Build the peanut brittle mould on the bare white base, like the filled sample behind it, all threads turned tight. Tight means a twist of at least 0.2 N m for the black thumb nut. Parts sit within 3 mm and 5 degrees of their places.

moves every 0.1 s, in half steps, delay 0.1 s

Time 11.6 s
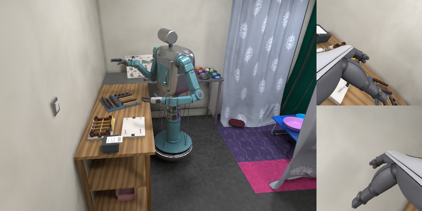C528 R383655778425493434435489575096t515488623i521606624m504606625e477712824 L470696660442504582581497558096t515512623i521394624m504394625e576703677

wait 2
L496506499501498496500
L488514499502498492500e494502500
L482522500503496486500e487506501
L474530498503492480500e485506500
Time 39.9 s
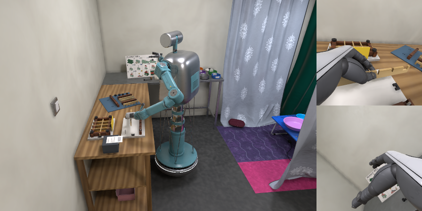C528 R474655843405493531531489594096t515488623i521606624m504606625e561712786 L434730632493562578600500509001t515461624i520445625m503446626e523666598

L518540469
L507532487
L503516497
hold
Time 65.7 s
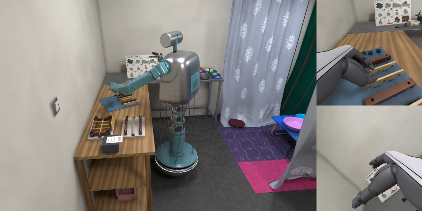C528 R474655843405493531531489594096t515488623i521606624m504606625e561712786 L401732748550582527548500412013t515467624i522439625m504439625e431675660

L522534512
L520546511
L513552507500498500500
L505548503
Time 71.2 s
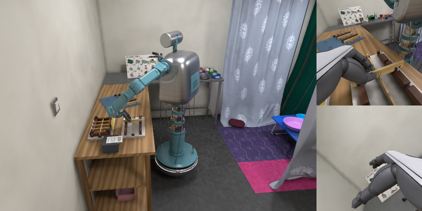C528 R474655843405493531531489594096t515488623i521606624m504606625e561712786 L431736631556582508506506400001t515462624i521446625m505446625e453651603

L500510500
L500510498
L500510498
L500512500
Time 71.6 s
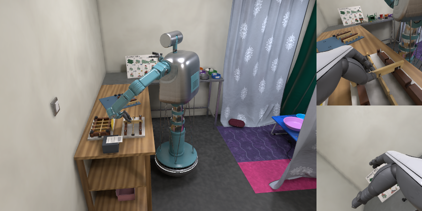C528 R474655843405493531531489594096t515488623i521606624m504606625e561712786 L431738631556582508506506400001t515462624i521446625m505446625e452653604

L500512500
L500510500
L500510500
L500510500
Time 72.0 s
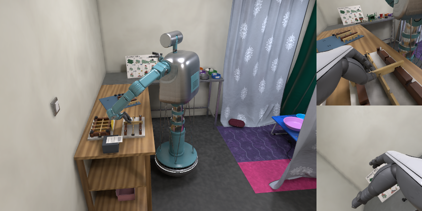C528 R474655843405493531531489594096t515488623i521606624m504606625e561712786 L431740631556582508506506400001t515462624i521446625m505446625e452655605

L500510500
L500510500
L500512500i500508497m500507496
L500510500
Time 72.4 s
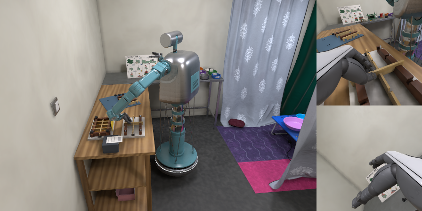C528 R474655843405493531531489594096t515488623i521606624m504606625e561712786 L432742631556582508506506400001t515462624i521446625m505446625e452657605

L500510500
L500508500
hold
hold
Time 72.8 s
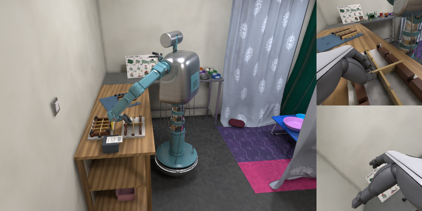C528 R474655843405493531531489594096t515488623i521606624m504606625e561712786 L432745631556582508506506400001t515462624i521446625m504446625e452659606

Lt499490497i499506498m500505498
L500502500t500497499i500502499m500502499
Lt500501500i500499500m500499500
Lt500501500i500499500m500499500
Lt500502500i500498500m500498500
L500498500t500502500i500497500m500497500
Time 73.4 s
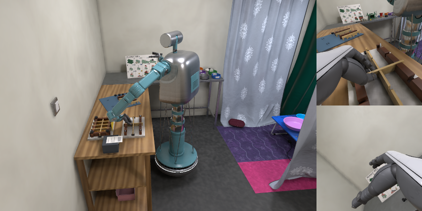C528 R474655843405493531531489594096t515488623i521606624m504606625e561712786 L431745631556582508506506400004t515464624i521444625m504445625e452659606

L500488500t500503500i500496500m500496500
L500476500m500495500
L500464500i500497500
L500460500
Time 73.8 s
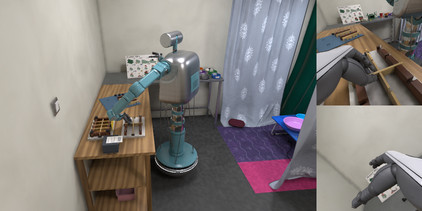C528 R474655843405493531531489594096t515488623i521606624m504606625e561712786 L432742631556582508506506400010t515467624i521441625m504441625e452656605

L500464500
L500474500
L500486500
hold
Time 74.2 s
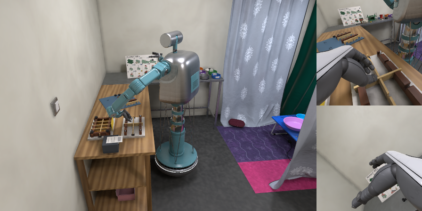C528 R474655843405493531531489594096t515488623i521606624m504606625e561712786 L432735631556582508506506400013t515467624i521439625m504439625e453650603

hold
hold
L496494516500498498500t500506500i500494500m500494500
L491488535500496498500
L484486562500494498500
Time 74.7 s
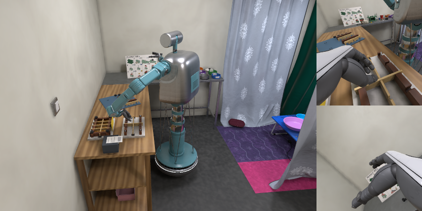C528 R474655843405493531531489594096t515488623i521606624m504606625e561712786 L431734633557582509507506400018t515469624i521437625m504437625e453650603

L480490581499490496500
L475494599499488496500
L473496609499488496500
L474496613499486496500
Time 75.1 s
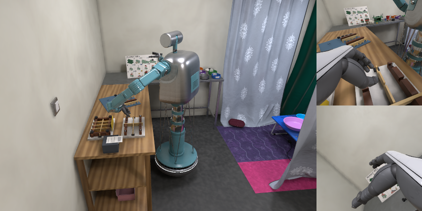C528 R474655843405493531531489594096t515488623i521606624m504606625e561712786 L427732651558580512514505401024t515473624i521433625m504433625e451651604

L474498613500486494500
L474498613501486494500
L472500613501486496500
L472500613499486496500
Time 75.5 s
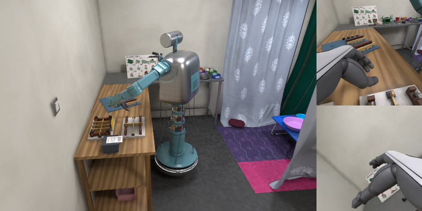C528 R474655843405493531531489594096t515488623i521606624m504606625e561712786 L421731674560578517523504403025t515473624i521433625m504433625e447659610

L474500613499486496500
L474500613501486496500
L472500613501486496500
L472500611501486494500
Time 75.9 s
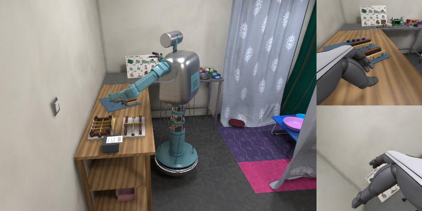C528 R474655843405493531531489594096t515488623i521606624m504606625e561712786 L416732698561576523533502405025t515473624i521433625m504433625e442667620

L474500611501486494500
L474502611501486496500
L474502611499488496500
L475500601501488496500
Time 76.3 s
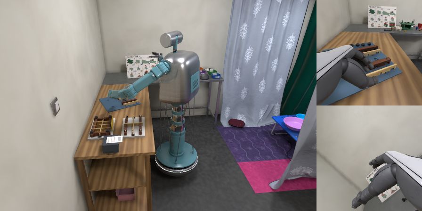C528 R474655843405493531531489594096t515488623i521606624m504606625e561712786 L410732721562573529541501409025t515473624i521433625m504433625e436673635

L479500585500490498500
L484502562500492498500
L492504541500494498500
L495502519
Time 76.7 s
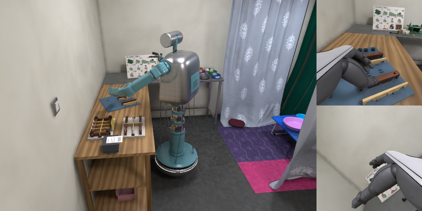C528 R474655843405493531531489594096t515488623i521606624m504606625e561712786 L406732738562572533547500412025t515473624i521433625m504433625e432676649

L499500506
hold
hold
L507510504
L515522508
